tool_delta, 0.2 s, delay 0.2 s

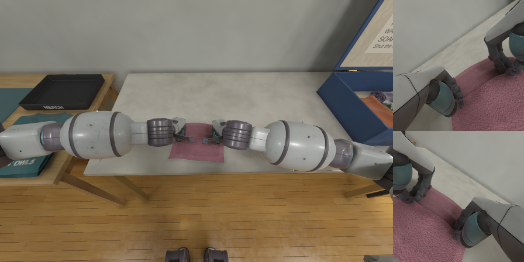R 95 599 376, -4 100 1, -3 -1 100, 0, tips 23 49 152, 30 70 154, 6 68 152. L -75 599 387, 4 100 2, -10 2 -99, 1, tips 23 -51 151, 30 -71 154, 6 -72 152. Base. Head 0 54. Camera 624, 0 81 58, 100 0 0

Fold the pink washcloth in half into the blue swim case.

R500500496t501520493i500487495m500496499 L500500496500500500499t501484494i499513495m500504499 B500500500
